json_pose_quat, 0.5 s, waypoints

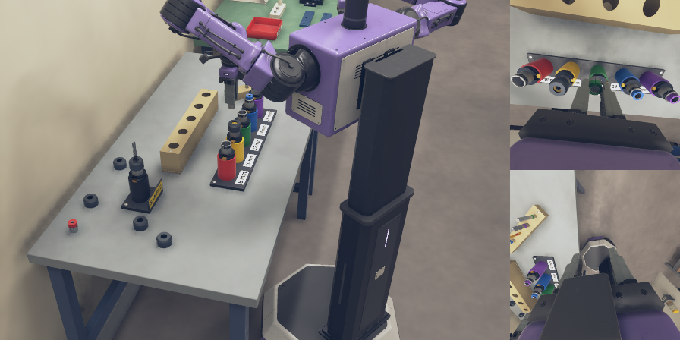R 390 -420 273, 0 0 -100, -68 -73 0, 54. L 412 119 189, 1 1 -100, 50 -86 0, 24. Base. Camera -848 1182 1125, 59 -55 -60, -67 -74 1
{"right": {"position": [0.390, -0.420, 0.273], "rotation": [0.001, -0.931, 0.365, 0.001], "gripper": 0.054}, "left": {"position": [0.412, 0.119, 0.189], "rotation": [0.002, -0.966, -0.260, -0.004], "gripper": 0.024}, "base": [0.000, 0.000, 0.000]}

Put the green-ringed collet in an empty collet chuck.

{"left": {"position": [0.395, 0.091, 0.180], "rotation": [0.001, -0.966, -0.260, -0.001], "gripper": 0.000}}
